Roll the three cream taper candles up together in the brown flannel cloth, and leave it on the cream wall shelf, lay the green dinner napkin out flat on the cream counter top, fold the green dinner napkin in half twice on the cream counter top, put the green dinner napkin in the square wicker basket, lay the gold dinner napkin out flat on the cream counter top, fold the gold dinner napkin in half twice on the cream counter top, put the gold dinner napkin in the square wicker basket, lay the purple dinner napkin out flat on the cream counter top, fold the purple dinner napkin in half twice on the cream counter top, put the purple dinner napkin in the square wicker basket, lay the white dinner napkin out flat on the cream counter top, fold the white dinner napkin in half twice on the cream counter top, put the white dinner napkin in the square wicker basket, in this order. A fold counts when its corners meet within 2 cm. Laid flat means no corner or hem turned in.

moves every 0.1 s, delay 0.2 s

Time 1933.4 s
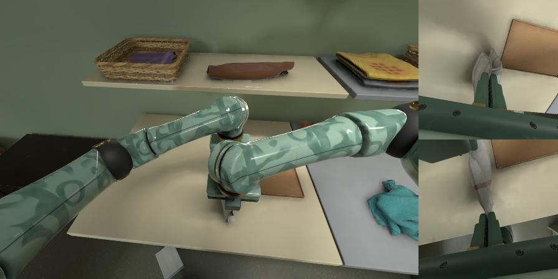C546 R511613300508598517599494488003e578548298 L513618329509600499599491489003e441577307 E506546

R491501500500500499500 L491501501499500499500
R491501500 L491501500
R490501500 L491502500500500499500
R489502501 L490501501
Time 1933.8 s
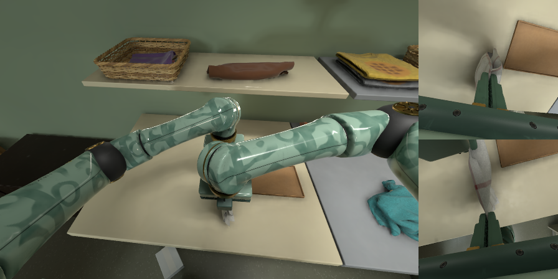C546 R507614301509598516599493488003e573550299 L509618330511599499599489489003e437579307 E506546

R489502501500500499500 L489501501
R490502501 L490502501
R489503500 L490503501500500499500
R487505500500501499500 L489504501
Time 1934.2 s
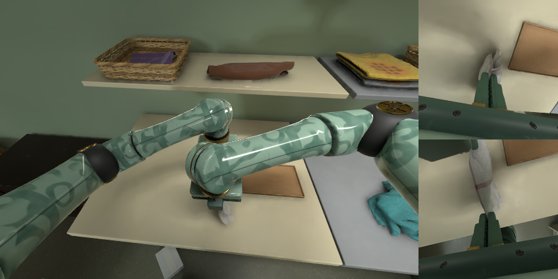C546 R503615301510598516599492488003e568550300 L504619330511599499599489489003e433580306 E506546

R486506501 L487506501500500499500
R484508501 L486508501
R484509501 L486509501500500499500
R488508500500500499500 L489507500
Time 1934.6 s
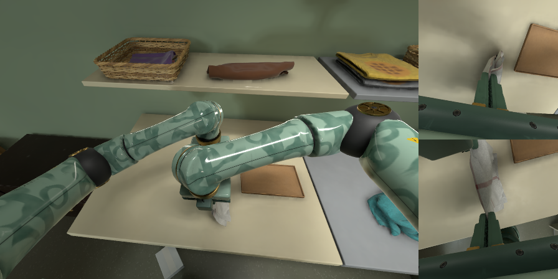C546 R497618302512598516599491487003e562551301 L499622331513599499599487489003e428582305 E506546

R491505500 L492505500
R495503500
L499501500
hold
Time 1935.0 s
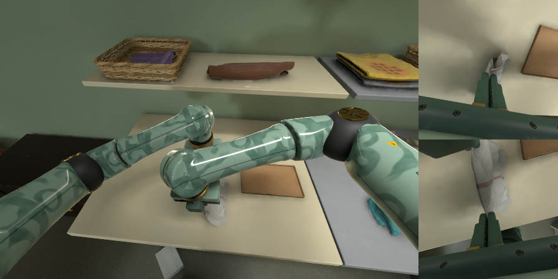C546 R492621302513598516599490487003e556553301 L495625331513599499598486489003e424584303 E506546

hold
hold
R497502500 L498502500500500499500
R493505500500500499500e492507499 L495505500500500498500
R488509500500500498500e485510498 L490508500
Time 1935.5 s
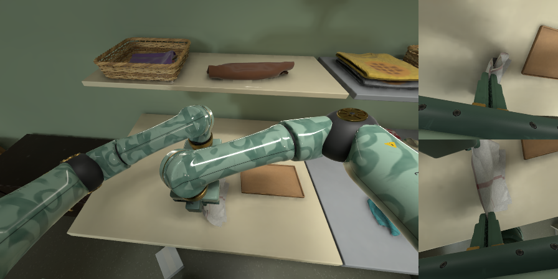C546 R492621302512598516599490487003e555554301 L495625331513599499598487489003e423584303 E506546

R485512501 L487510501500500498500
R484514501500500498500 L486513502
R484514501 L486513501500500498500
R486513501501501499500 L488512501500500498500e491511489
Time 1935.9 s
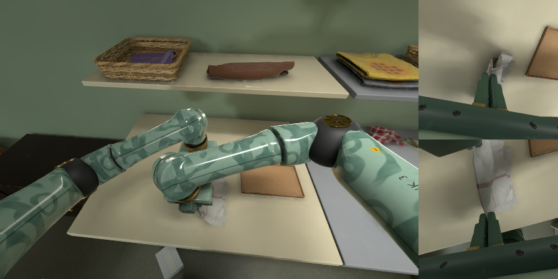C546 R487625303514598515598488487003e550557300 L491628331516599498598484489003e420587300 E506546

R487513500501501499500 L489512501500500498500
R488513500500500498500 L490513501
R489513500 L490513501500500499500
R489512501500500499500 L490512501500500498500
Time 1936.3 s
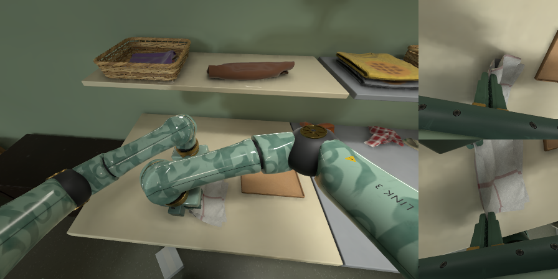C546 R481631304517597516598485486003e542561298 L486634332519598498598481489003e415591296 E506546

R490512500 L491511500
R491511500 L492510500
R492510500 L492509501
R492509500 L493508501
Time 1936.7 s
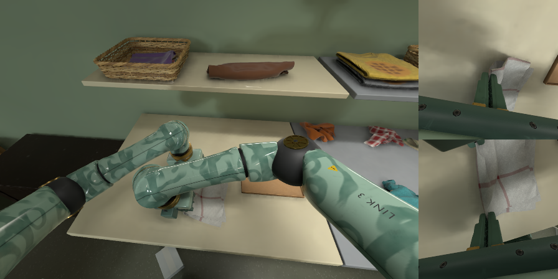C546 R476637304519597515598483486003e535565296 L482639332520598498597479489003e412593293 E506546

R493509500 L494508500
R493508500 L495508500
R493507500 L495507501
R493507500 L494506501
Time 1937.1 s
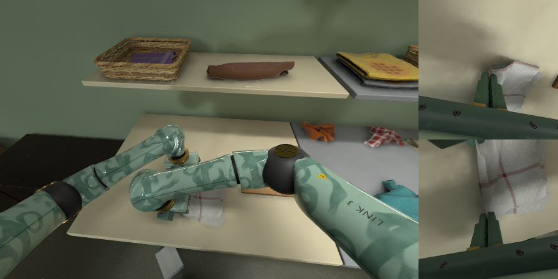C546 R473641304519597515598483486003e532568294 L478643333520598498597480489003e410594291 E506546

R494506500 L493506500
R495505500 L494505500
R496504500 L496503500
hold
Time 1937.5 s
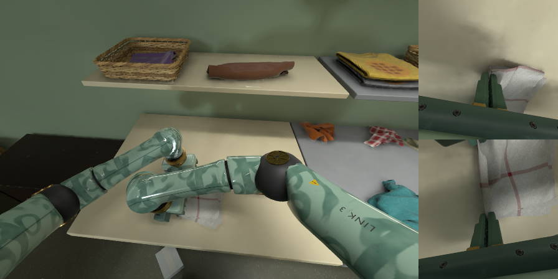C546 R470645305519597515598483486003e529571292 L476646333520598498597480489003e409595289 E506546

hold
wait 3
L501500499
hold
hold
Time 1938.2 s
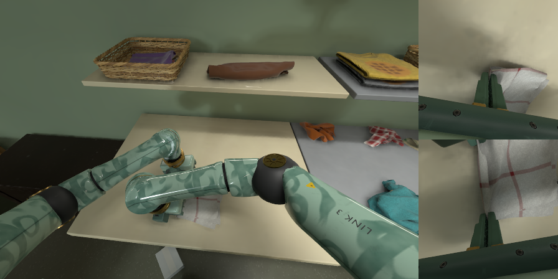C546 R469646305519597515598483486003e527571291 L475647333520598498597480489003e408595289 E506546

hold
R499500500500501500500
R498499500500501501500
R498498500500502502500
R498498500500502502500
R497498500500502502500
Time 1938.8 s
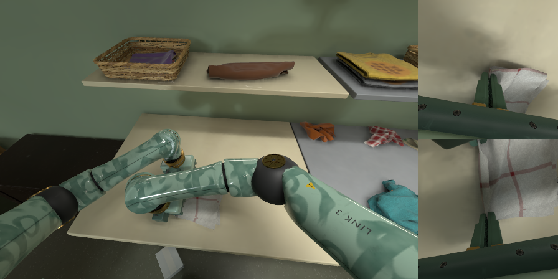C546 R469646305518597515598484485003e527572291 L475647333520598498597480489003e408596289 E506546

R496498500501502503500
R496498501501502503500
R497499501500502502500
R497500500500502502500
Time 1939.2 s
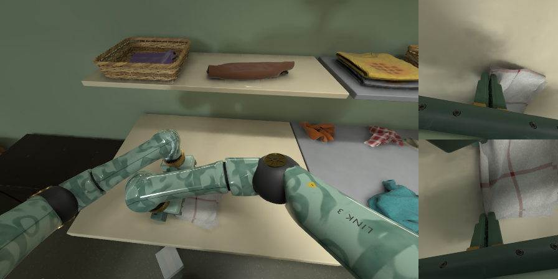C546 R468645305515598515598487482003e528571291 L475647333520598498597479489003e408596289 E506546

R497500500500503502500
R497500500
R496500500500502501500
R496500500501503501500
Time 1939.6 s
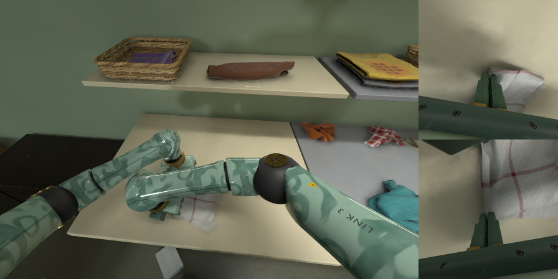C546 R466645306513598515597491478003e528572291 L475647333520598498597480489003e408596289 E506546

R497499500501503501500
R498499500500502501500
R498500500500501501500
R499500499
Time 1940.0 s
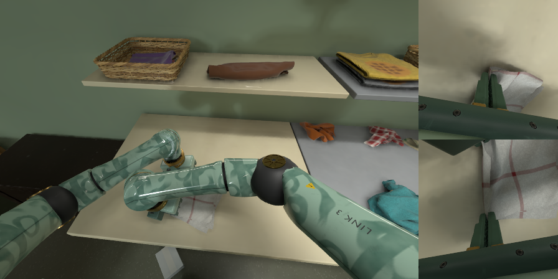C546 R465645306512598515596492475003e527572291 L475647333520598498597480489003e408596289 E506546

hold
hold
hold
R500501499 L500500500
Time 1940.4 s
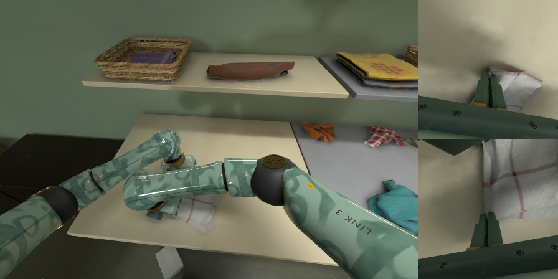C546 R464645306511598515596493474003e527572291 L475647333520598497597480489003e408596289 E506546

R499502499 L499501500
R499503499 L499502500
R499503500500500500510 L499502500500500500510
L500501500
R500500500500500501513 L500500500500500501514
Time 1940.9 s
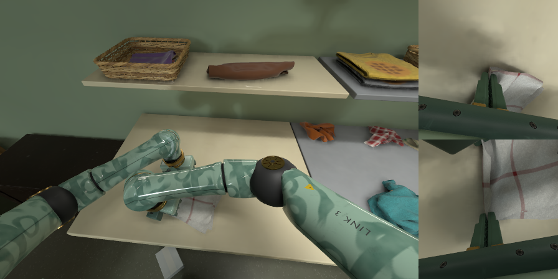C546 R464646306512598515596493474003e527572290 L474648333520598497597480489003e408596289 E506546

L500499500501500502500
R501498500 L501498500501500503500
R502497499500499500500 L501496499500500503500
R504495498500498501500 L500493499500500503500
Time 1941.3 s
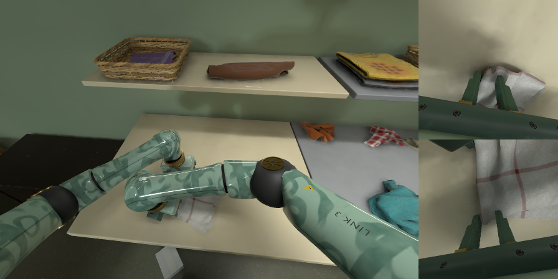C546 R464647306511598515596493474026e527573290 L474648333519598498598481489026e409596289 E506546

R506492497500496502500 L500491499500500503500
R508490496501496502503 L501489499500500503503
R510489495501496502500 L501487499501500503503
R511488495500495502500 L500486499501500503500
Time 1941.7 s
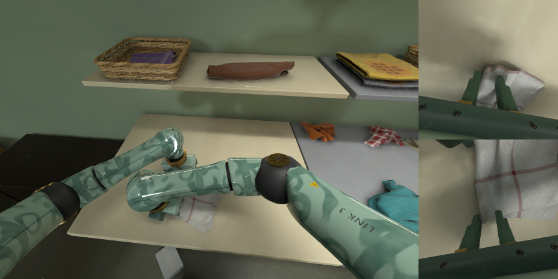C546 R466644305509598515597495477026e530572292 L475646333514599498598485489026e409594291 E506546

R511489495500495502500 L500486499500500503500
R509490495500496501500 L501488499500500503500
R507492496500496501500 L501491499500500503500
R505494498500497501500 L500494499
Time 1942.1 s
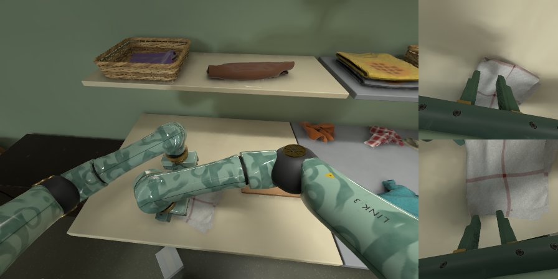C546 R470639303504598517599499484029e538569295 L475640333510599499599490489029e410591294 E506546

L500497499500500501500
hold
hold
hold
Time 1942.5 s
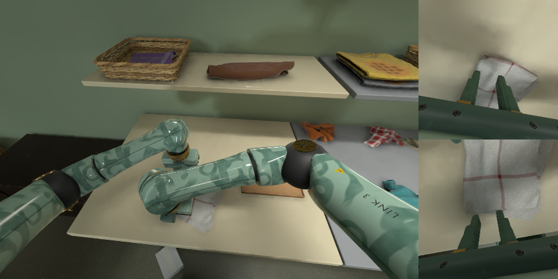C546 R472637302502598517599500488029e541568296 L475637333507600499599493489029e410589295 E506546

R503500499500496500500 L500499500500497501503
R506499498500492500497 L501499499500495501505
R511498497499489500500 L502499499500493501500
R515498496499488500500 L502498498500492501500
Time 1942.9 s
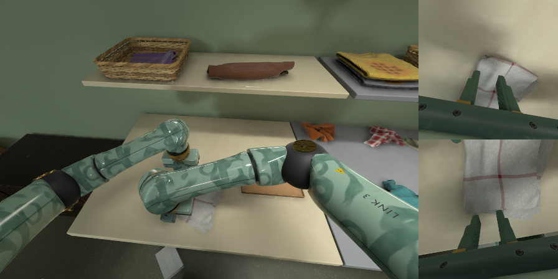C546 R472637302502598517600500490029e542568296 L475637333507600500599493490032e410589295 E506546

R519498496499487500500 L502498498499491502500
R523498495499486499496 L503498497499491502503
R526498495499486499500e529502500 L503498497500491502500e505501501
R528498495499485499500 L503498497500490502500
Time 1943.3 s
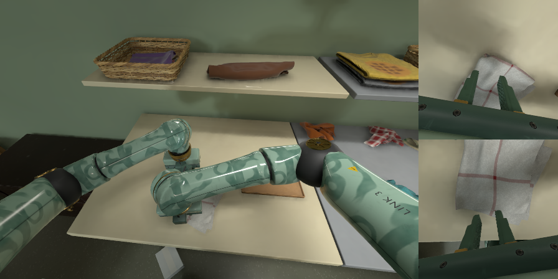C546 R478636301498599516600500508026e549568297 L476637332504600500600496502034e411588296 E506546

R529498494499484499500 L504498497500489502500
R528497494499484499496 L504499497500489502505
R528498494498483500500 L504500496500489501500
R527498495498483500500 L505500494500488501503
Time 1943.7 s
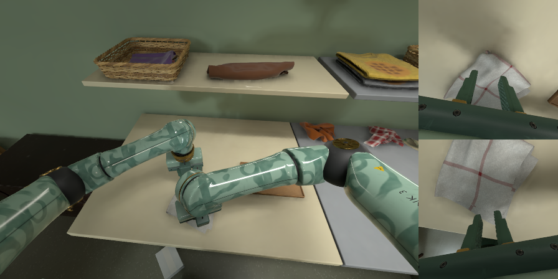C546 R490636298496599515595499531022e563568297 L477636331502600500599498517037e413588297 E506546

R524498496499484499500 L507500493500486500500
R521499496499485499495 L508500491499485500503
R519500497499484499500 L509501489499485500500
R517500498499483499500 L510501488500484500503
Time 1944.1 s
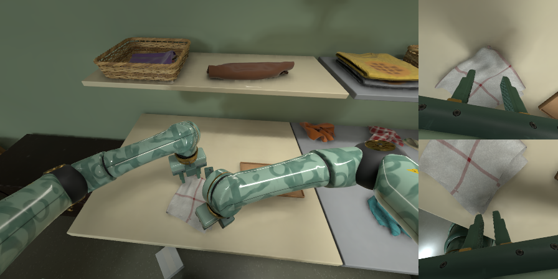C546 R501635296493599511584500554018e576567295 L479636329500600501594500535045e414588298 E506546

R516500498499483499500 L510502487500484500500
R516499498500482499496 L510503487500484500503
R516499499500481500500 L511503487500484500500
R516500499500481500500 L511503487500483500503
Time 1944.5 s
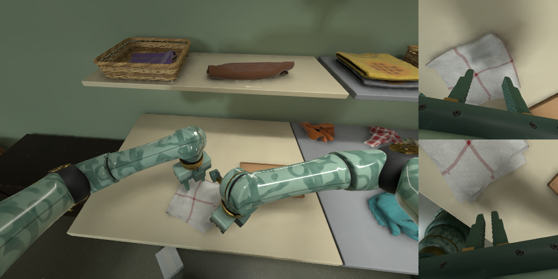C546 R509635295491599508568500573013e584567292 L483637324500600500582500557051e416588298 E506546

R515500499500481499500 L511503487500484500500
R513500499499482499500 L509504487499485500503e507506497
R512500499499483499500 L508504489499486500500
R511500500500484500493 L508505490500487500503
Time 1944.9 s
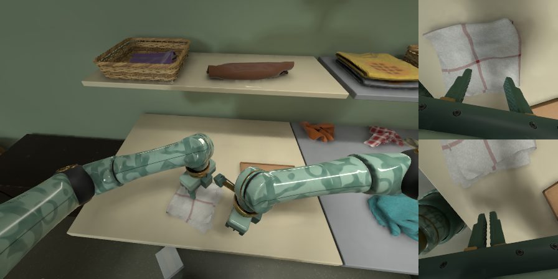C546 R516635294490599506545499589007e592566289 L488639318500600501566500575057e419589298 E506546

R509500500500485500500 L506505492500488500500
R506500499500487499500 L504505494500490500500
R503499499500491499500 L502506496500492499500
R501499500500494500500 L501508498500495499500
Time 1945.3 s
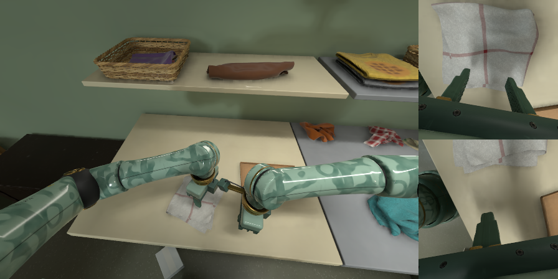C546 R521635294489599502522500598000e596565286 L491641314500600500550500587063e421591297 E506546

L501510499500498500500
L501512499
L500512500
R500500499 L499510500
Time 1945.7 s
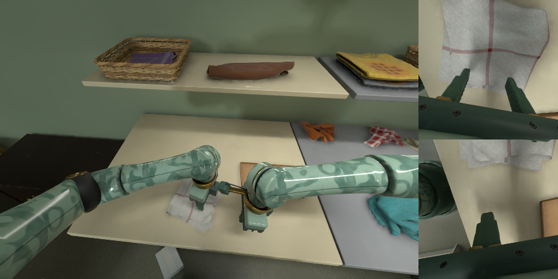C546 R522635294489599501511500599000e597565286 L492644313500600500542500591063e422593296 E506546

L499508500
L500506500
L500504500
hold
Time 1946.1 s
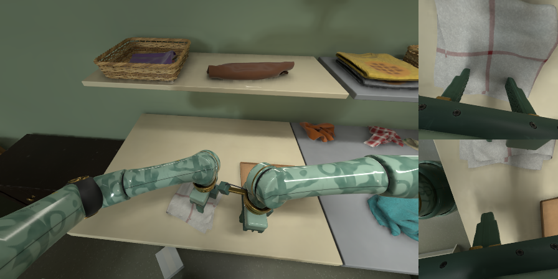C546 R522635294489599501512500599000e597565286 L492649313500600500542500591063e423595294 E506546

hold
L499502500500503500500
L499502500500505500500
L497502500500507500500
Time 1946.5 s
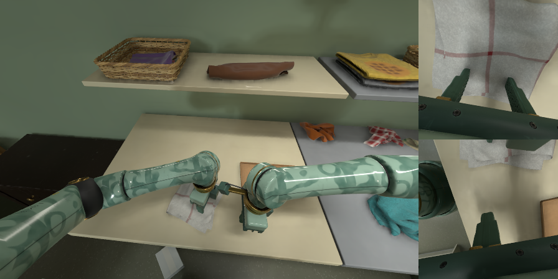C546 R522635294489599501512500599000e597565286 L492650313500600500543500590063e423596294 E506546

L495502500501509500500
L494502500501510500500
L493502500500510500500
L492502500500511500500
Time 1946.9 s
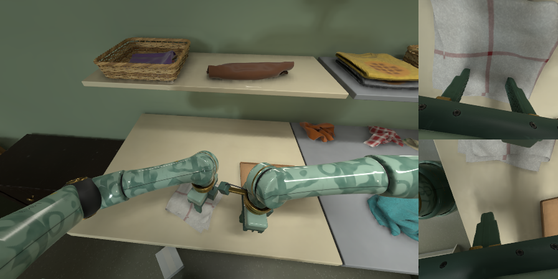C546 R522635294489599501512500599000e597565286 L491650313500600500553500585063e422595294 E506546

L491502501500512500500
L490502501501512501500
L491502501501512501500
L491502500500513500500
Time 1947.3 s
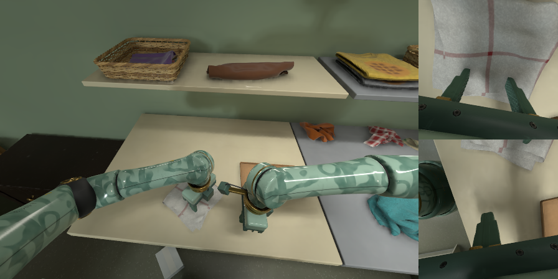C546 R522635294489599501512500599000e597565286 L488650314500600499566500575063e419595294 E506546

L490502500500513500500e491502495
L490502501501512500500
L490502501501512500500
L491502500500512500500
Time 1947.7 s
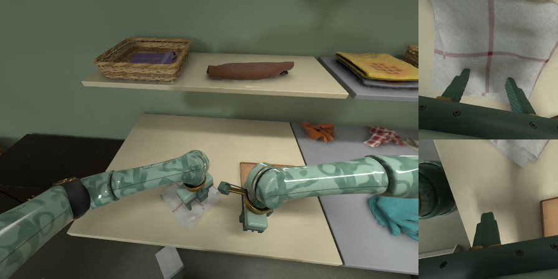C546 R522635294489599501512500599000e597565286 L484650314500600500579500562063e416595293 E506546

L492502500500512500500
L492502500500512500500
L492502500500511500500
L492502500501512500500
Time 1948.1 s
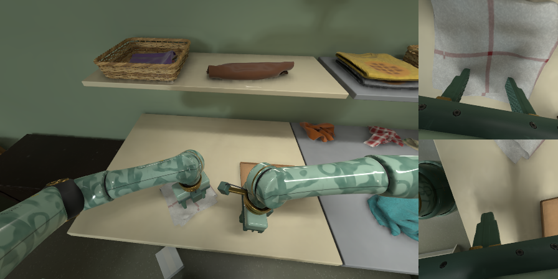C546 R522635294489599501512500599000e597565286 L481650314500600500588500547063e413594292 E506546

L492502500501512500500
L492502500500512500500
L492502500500513500500
L492502500500513500500
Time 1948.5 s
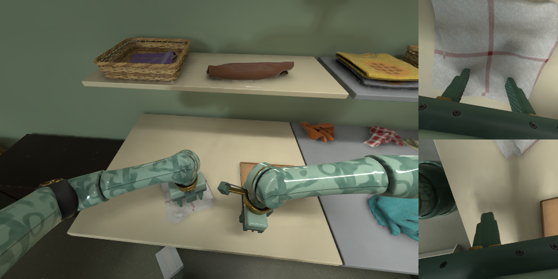C546 R522635294489599501512500599000e597565286 L478650315500600500595500532063e410593292 E506546

L492502500500512500500
L492502500500512500500
L492502500500512500500
L493502500500511500500
